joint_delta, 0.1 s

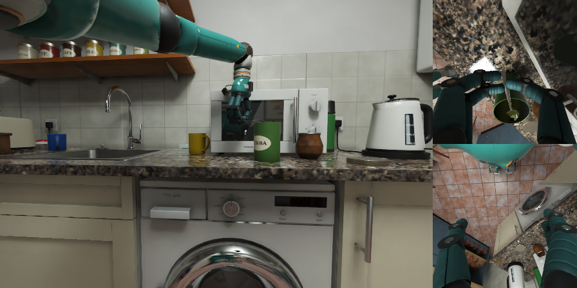R joints 170 41 -78 72 143 -115 -7, 304 16 390, 0 0 -100, 0 100 0, 126, tips 0 -75 146, 12 74 147, -12 74 147. L joints 136 74 -108 52 -66 96 11, 600 448 134, 1 3 -100, 99 14 1, 4, tips 0 10 129, 12 -14 130, -12 -7 130. Torso joints 396. Camera 157 69 81, 65 76 -5, 76 -65 0

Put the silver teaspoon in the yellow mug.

L487543526513542480501497t500497498i500501500m500503499
